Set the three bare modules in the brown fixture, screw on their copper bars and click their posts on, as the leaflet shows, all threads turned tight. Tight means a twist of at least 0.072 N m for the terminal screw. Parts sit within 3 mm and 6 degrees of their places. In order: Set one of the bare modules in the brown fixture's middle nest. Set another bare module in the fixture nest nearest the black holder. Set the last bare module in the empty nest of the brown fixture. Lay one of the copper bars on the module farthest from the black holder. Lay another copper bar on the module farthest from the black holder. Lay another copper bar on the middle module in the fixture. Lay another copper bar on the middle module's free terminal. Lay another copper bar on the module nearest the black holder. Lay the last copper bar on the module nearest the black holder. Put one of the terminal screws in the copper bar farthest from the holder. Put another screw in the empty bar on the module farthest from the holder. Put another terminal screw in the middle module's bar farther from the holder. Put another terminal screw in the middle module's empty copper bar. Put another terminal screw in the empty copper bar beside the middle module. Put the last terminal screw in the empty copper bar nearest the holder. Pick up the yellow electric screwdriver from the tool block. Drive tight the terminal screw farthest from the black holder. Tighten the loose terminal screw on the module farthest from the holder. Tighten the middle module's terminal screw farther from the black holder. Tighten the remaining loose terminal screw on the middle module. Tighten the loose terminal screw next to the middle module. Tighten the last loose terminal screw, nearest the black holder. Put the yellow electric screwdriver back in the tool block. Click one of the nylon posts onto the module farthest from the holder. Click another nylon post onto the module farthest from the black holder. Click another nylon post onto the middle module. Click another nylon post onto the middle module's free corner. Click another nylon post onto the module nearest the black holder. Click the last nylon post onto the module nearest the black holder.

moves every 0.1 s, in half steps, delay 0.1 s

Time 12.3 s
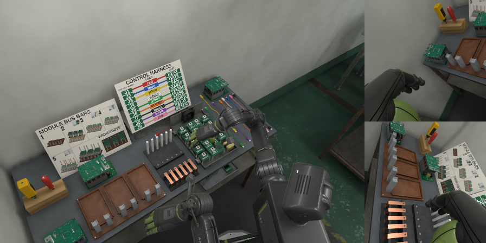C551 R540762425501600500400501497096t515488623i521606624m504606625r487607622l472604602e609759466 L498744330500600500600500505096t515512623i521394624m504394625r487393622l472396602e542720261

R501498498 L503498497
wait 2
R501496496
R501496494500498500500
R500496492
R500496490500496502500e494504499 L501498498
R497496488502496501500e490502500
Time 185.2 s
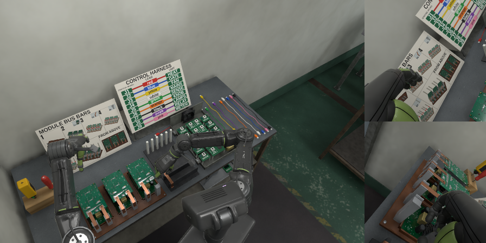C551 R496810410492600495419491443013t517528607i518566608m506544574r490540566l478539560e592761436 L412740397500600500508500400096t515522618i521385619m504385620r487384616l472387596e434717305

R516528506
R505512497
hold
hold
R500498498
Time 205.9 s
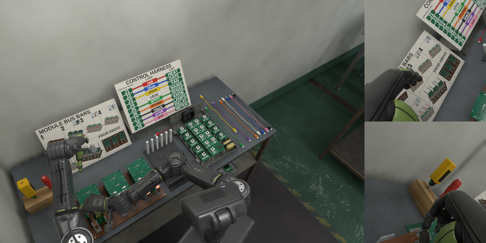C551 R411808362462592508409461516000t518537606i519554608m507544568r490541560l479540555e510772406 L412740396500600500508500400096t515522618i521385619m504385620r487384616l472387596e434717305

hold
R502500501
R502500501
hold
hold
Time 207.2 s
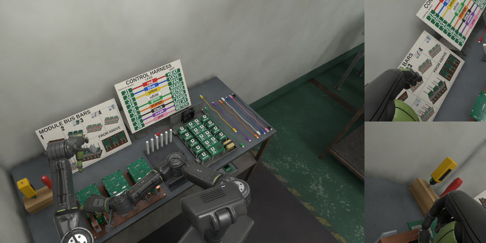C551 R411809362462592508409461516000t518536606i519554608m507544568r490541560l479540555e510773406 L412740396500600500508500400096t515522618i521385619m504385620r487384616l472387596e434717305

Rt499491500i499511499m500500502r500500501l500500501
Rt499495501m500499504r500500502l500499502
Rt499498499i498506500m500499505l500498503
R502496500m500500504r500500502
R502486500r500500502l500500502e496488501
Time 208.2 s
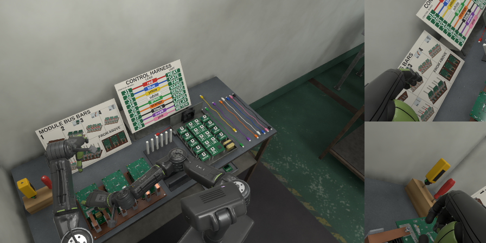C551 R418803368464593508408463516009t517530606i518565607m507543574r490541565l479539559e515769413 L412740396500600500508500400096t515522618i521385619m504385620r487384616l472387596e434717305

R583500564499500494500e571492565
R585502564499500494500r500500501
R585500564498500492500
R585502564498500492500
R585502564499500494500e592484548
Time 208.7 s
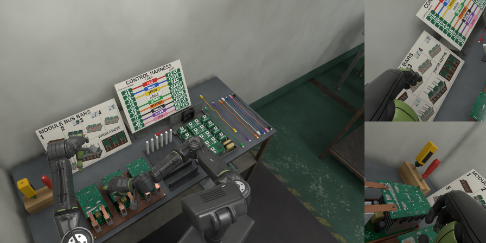C551 R438803384468595507407468517009t517530606i518565607m507543574r490540566l479539559e532768427 L412740396500600500508500400096t515522618i521385619m504385620r487384616l472387596e434717305

R585502562499500494500
R583500563498500492500
R583500564498500492500
R583500564498500492500
R583500563498500492500e604474512
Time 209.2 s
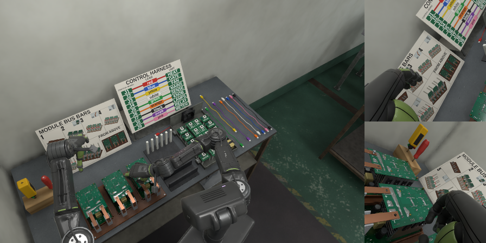C551 R463804403474597505405474517009t517530606i518565607m507543574r490540566l479539559e564763438 L412740396500600500508500400096t515522618i521385619m504385620r487384616l472387596e434717305

R583500563499500494500e608470505
R582500561499500494500
R582500561498500492500
R581502563
R577506566499500494500
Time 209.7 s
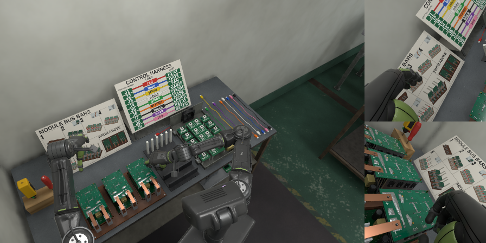C551 R486805420479598504404479518009t517530606i518565607m507543574r490540566l479539559e593756436 L412740396500600500508500400096t515522618i521385619m504385620r487384616l472387596e434717305

R574514569
R565522573499500496500
R557532577
R550538581
R548540579
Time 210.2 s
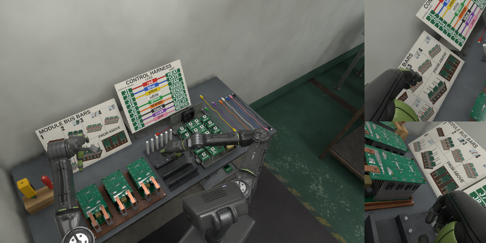C551 R502811439482598502403482518009t517530606i518565607m507543574r490540566l479539559e608754430 L412740396500600500508500400096t515522618i521385619m504385620r487384616l472387596e434717305

R543540570502500500500
R538540557
R525536529
R511528504
R502514493
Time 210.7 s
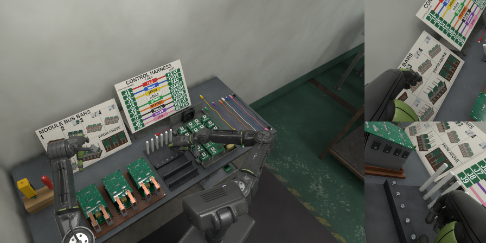C551 R511822453482598503403482518009t517530606i518565607m507543574r490540566l479539559e612754428 L412740397500600500508500400096t515522618i521385619m504385620r487384616l472387596e434717305

hold
hold
hold
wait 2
R499496494
R497496495
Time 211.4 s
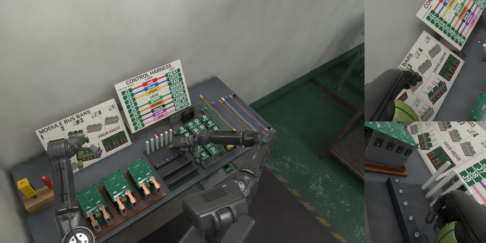C551 R511823453483598503403482518009t517530606i518565607m507543574r490540566l479539559e612755428 L412740397500600500508500400096t515522618i521385619m504385620r487384616l472387596e434717305

hold
hold
hold
R500504500
R500512500
R500518500500498500500
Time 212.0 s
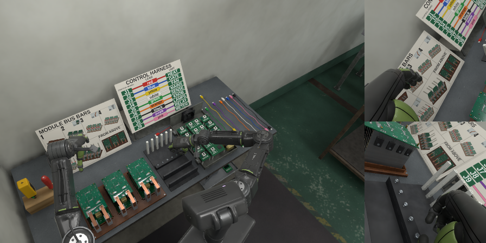C551 R511824453483598503403482518009t517530606i518565607m507543574r490540566l479539559e611755428 L412740396500600500508500400096t515522618i521385619m504385620r487384616l472387596e434717305

R500520500
R500516498
R499512496
R500506498
hold
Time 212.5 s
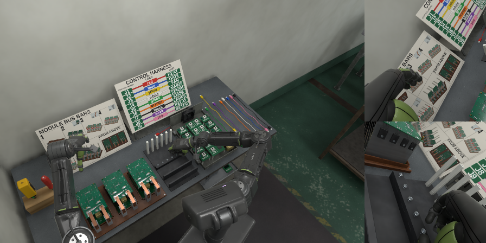C551 R510829453482598503403482517009t517530606i518565607m507543574r490540566l479539559e609756429 L412740397500600500508500400096t515522618i521385619m504385620r487384616l472387596e434717305

hold
R501498496t500504500i500495500
hold
hold
Rt500502500i500495500
Ri500495500
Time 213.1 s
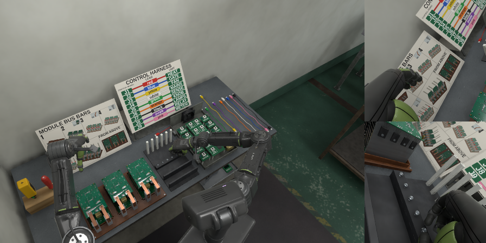C551 R511829453482598503403482517003t517533606i518560608m507543574r490540566l479539559e609756429 L412740396500600500508500400096t515522618i521385619m504385620r487384616l472387596e434717305

R500496498t500502500
Rt500502500i500495500
Rt500503500i500495500
Rt500499500i500499500
Rt501501499i501498498m499500499r500500499
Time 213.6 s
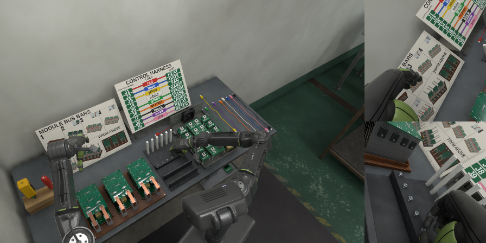C551 R510829454482598503403482517000t517535607i519555609m507543574r490540566l479539559e609756429 L412740396500600500508500400096t515522618i521385619m504385620r487384616l472387596e434717305

Rt501503498i501497497m500500497r500500497l500500498
hold
Rt500504498m500500497r500500497l501500497
Rm500500497r500500497
Rm500500497r500500497l501501497
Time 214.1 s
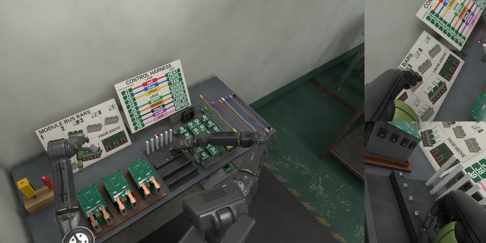C551 R510829453482598503403482517000t518535606i519555608m506543571r490540563l479539557e609756429 L412740397500600500508500400096t515522618i521385619m504385620r487384616l472387596e434717305

Ri500496499m500500497r500500497
R499492496
R499484496m500500497r500501498l500501498
R501476498
R501470498
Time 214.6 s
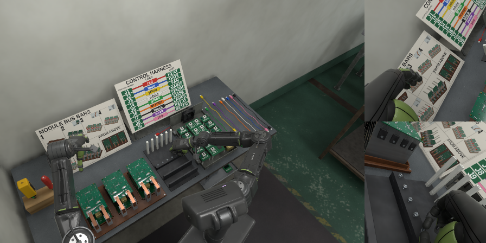C551 R510827453483598503403482517000t517536606i519554608m507543567r491541559l479540553e610756429 L412740397500600500508500400096t515522618i521385619m504385620r487384616l472387596e434717305

R499454494t501503499m500501499r499501499l500501499
R492440485t500502499i500498498m500501500l500501500
R481438461m500501501r499500501l500500501
R468442434m500500502l500499502
R460446417
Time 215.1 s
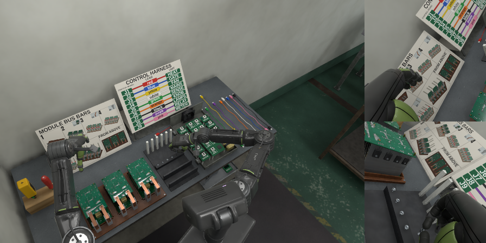C551 R508814448482598503403482517000t517535606i519554608m507544566r490541559l479541553e612754428 L412740397500600500508500400096t515522618i521385619m504385620r487384616l472387596e434717305

R457452414e473496517
R452458413e460494522
R445464415t501503499
R436478421i501497499
R429490425t501504498m500500499r500501499l501500499
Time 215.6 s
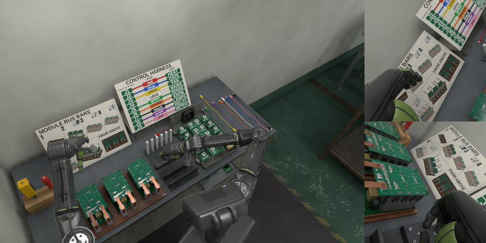C551 R496804428482598503403482517000t517536606i519554608m507544567r490541560l478540554e604753432 L412740396500600500508500400096t515522618i521385619m504385620r487384616l472387596e434717305

R423496426i501496498
R421498428m500500498r500501498l500501498
R421498428
R423498428e382512504
R423496426e382510495
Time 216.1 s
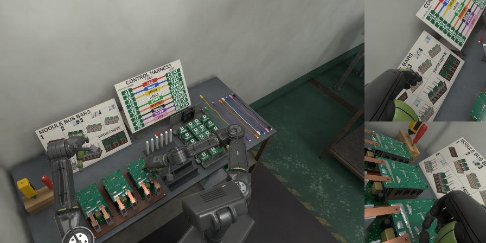C551 R473803407483598503403482517000t518536606i519554608m507544565r490542558l478541552e570758439 L412740397500600500508500400096t515522618i521385619m504385620r487384616l472387596e434717305

R423496428e383512485
R423498428e385512476
R423500428e390510469
R424498430e394504461
R424496430e399502454
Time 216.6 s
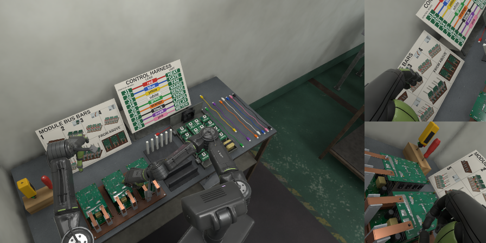C551 R452803388483598503403482517000t518536606i519554608m507544565r490542558l478541552e539760432 L412740396500600500508500400096t515522618i521385619m504385620r487384616l472387596e434717305

R424496430e405502449
R424496430
R429502437
R439506445
R456508461
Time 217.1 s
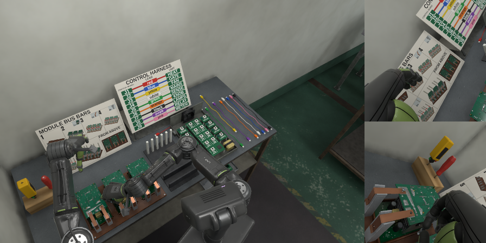C551 R431803370483598503403483517000t518536606i519554608m507544565r490542558l478541552e517762417 L412740396500600500508500400096t515522618i521385619m504385620r487384616l472387596e434717305

R477510481
R492508494
hold
hold
hold
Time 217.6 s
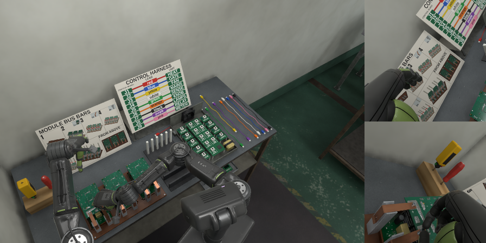C551 R426806365483598504403482517000t518536606i519554608m507544565r490542558l478541552e514763414 L412740396500600500508500400096t515522618i521385619m504385620r487384616l472387596e434717305

hold
hold
R504498501
R504498501500502500500
R504498501
hold
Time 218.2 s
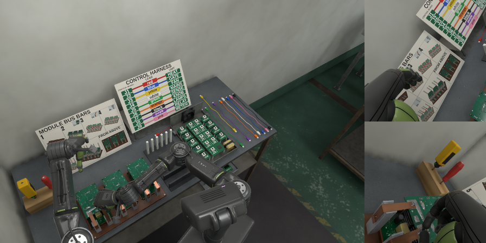C551 R426806366482598504403482518000t518536606i519554608m507544565r490542558l478541552e514763414 L412740396500600500508500400096t515522618i521385619m504385620r487384616l472387596e434717305

hold
R499498504499500496500
R494498510498500492500
R489498513498500492500e495488497
R489500515498500492500e493486496
R493502512499500494500
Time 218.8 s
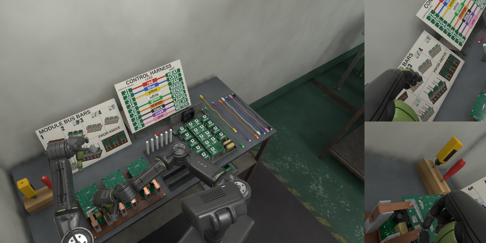C551 R425806367487599503403487518000t518536606i519554608m507544565r490542558l478541552e513762414 L412740396500600500508500400096t515522618i521385619m504385620r487384616l472387596e434717305

R498502509499500496500
R501500504
hold
R502498500
hold
hold
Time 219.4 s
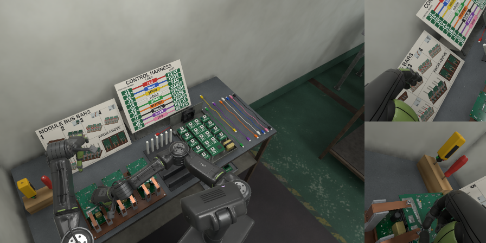C551 R424807369490600502402490518000t518536606i519554608m507544565r490542558l478541552e513761413 L412740396500600500508500400096t515522618i521385619m504385620r487384616l472387596e434717305

R502500500
R502502500
R500504502
R499504502
R500504502
R504504501
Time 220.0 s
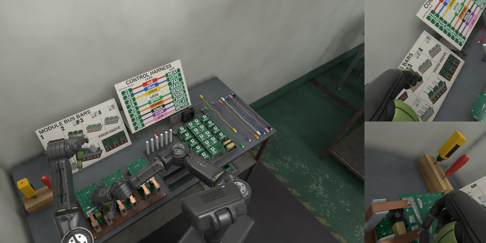C551 R423808370490600502402490518000t518536606i519554608m507544565r490542558l478541552e513761413 L412740396500600500508500400096t515522618i521385619m504385620r487384616l472387596e434717305

R504506501t500504499i501495497m500501499
R502506501
hold
hold
hold
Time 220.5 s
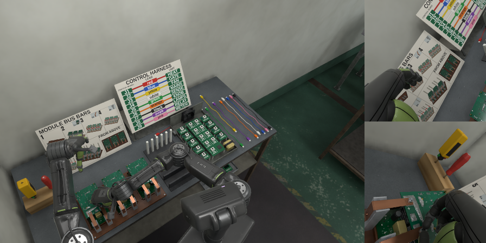C551 R423810370490599502402490518000t518535607i519554608m507545564r490542558l478541552e513762413 L412740396500600500508500400096t515522618i521385619m504385620r487384616l472387596e434717305

R502500500t500502499i500498499
Rt501500500i500499500
R502500501t500498500i500502500
Rt500495502i500505500
R502500500t499491501i499511500m500499503r500500502l500500502
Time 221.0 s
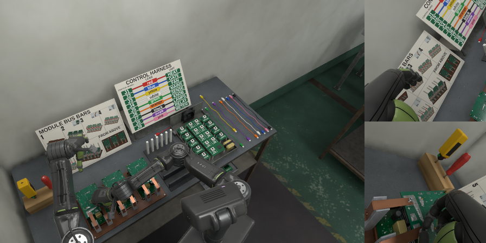C551 R423810370490600502402490518002t518534607i519555608m507545564r490542558l478541552e513763413 L412740396500600500508500400096t515522618i521385619m504385620r487384616l472387596e434717305

Rt500494500i499509500m500499505r500500503l501499504
Rt500499499m500500506r500500504l500499503
R504496499i499501500m500500506r500500503l501498503
R504484499i499500500m500500505l501498503
R507472502r500500502
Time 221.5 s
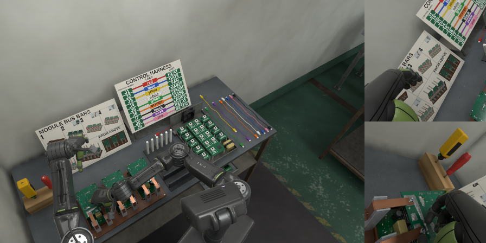C551 R423809370490600502402490518010t518530607i518564608m507544572r490542562l479539557e513762413 L412740396500600500508500400096t515522618i521385619m504385620r487384616l472387596e434717305

R520466514r500500502l500500502
R538466528500500502500m500500501
R561478547r500499501l500500501
R578494561500498502500r500499501e574496560
R584502566500498502500e587498562
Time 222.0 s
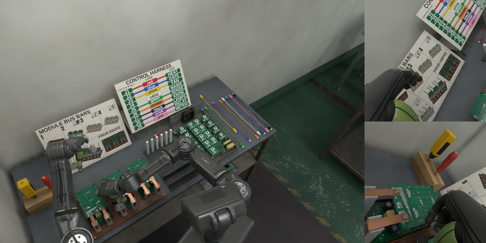C551 R435803379489599502402488518009t518530607i518564608m507544574r490541564l478539559e524760424 L412740396500600500508500400096t515522618i521385619m504385620r487384616l472387596e434717305

R586502566500500502500r500499501e591502554
R585504564500500502500e598506549
R584500566r500499501e603498543
R584502566500500502500e605494535
R583502564
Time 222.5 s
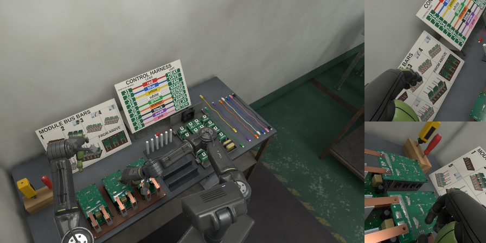C551 R455804396486599503403486517009t518530607i518564608m507544574r490540566l478538559e546760435 L412740396500600500508500400096t515522618i521385619m504385620r487384616l472387596e434717305

R583500564500500502500
R583500564
R583502564500498502500
R583502564
R583502564500500502500
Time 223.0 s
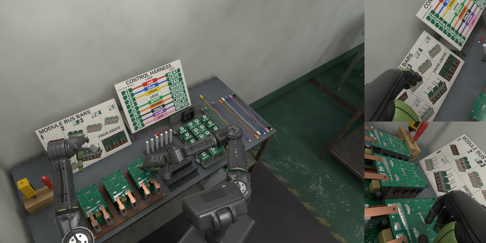C551 R480805416484599503403484517009t518530607i518564608m507544574r490540566l479538559e583758438 L412740396500600500508500400096t515522618i521385619m504385620r487384616l472387596e434717305

R580504567
R571514572500500502500
R561526576
R548538581
R538546581
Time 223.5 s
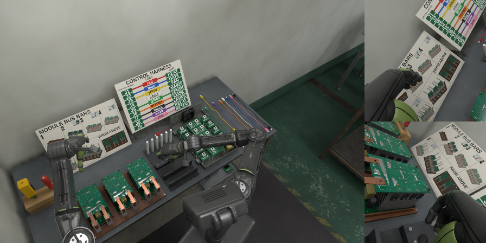C551 R498811437482598503403482517009t518530607i518564608m507544574r490540566l479538559e605755431 L412740396500600500508500400096t515522618i521385619m504385620r487384616l472387596e434717305

R534550572e511496495
R530546559
R522536532
R515528503
R507512494
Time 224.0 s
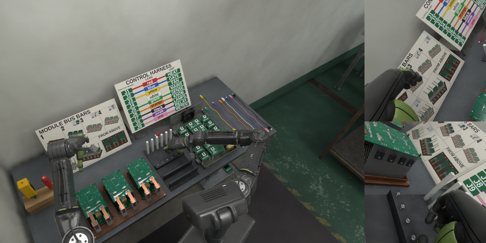C551 R505822449483598503403482517009t518530607i518564608m507544574r490540566l479538559e607755430 L412740397500600500508500400096t515522618i521385619m504385620r487384616l472387596e434717305

R502502493
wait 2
R500498498
hold
R500502498
R496508499
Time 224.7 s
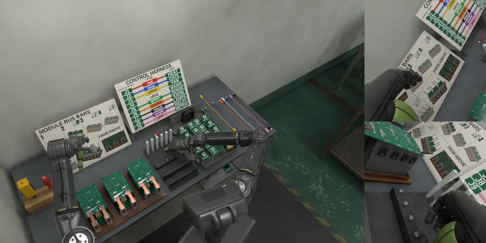C551 R505823449483598503403482517009t518530607i518564608m507544574r490540566l479538559e607755430 L412740397500600500508500400096t515522618i521385619m504385620r487384616l472387596e434717305

R494514499
R496518499
R497518497
R499516496
R500510498
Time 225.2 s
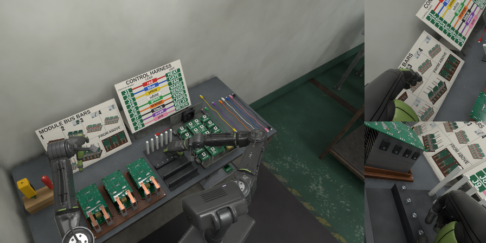C551 R504828449483598503403483517009t518530607i518564608m507544574r490540566l479538559e605757431 L412740397500600500508500400096t515522618i521385619m504385620r487384616l472387596e434717305

hold
R501498498
Rt500505500i501495500
hold
Ri501495500
Ri501495500
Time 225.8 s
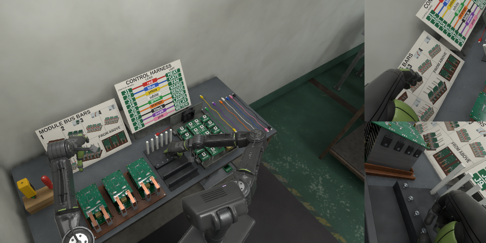C551 R504829449483598503403482517004t518533607i518561608m507544574r490540566l479538559e605757431 L412740396500600500508500400096t515522618i521385619m504385620r487384616l472387596e434717305

Ri500495500
Rt499501500i500495500
Rt500502500i500499500
Rt500500499i500498499
Rt501502497i501496497m500500497r500501498l501501498
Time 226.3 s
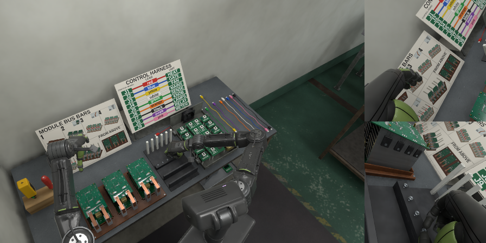C551 R504829449483598503403482517000t517535607i519555609m507544574r490540566l479538559e605757431 L412740396500600500508500400096t515522618i521385619m504385620r487384616l472387596e434717305

Rr500500497
Rt501504498i501496498m500500497l501501497
Rt500504499m500500497r500500497
Rm500500497r500500497l500500498
Rm500500497l500500498
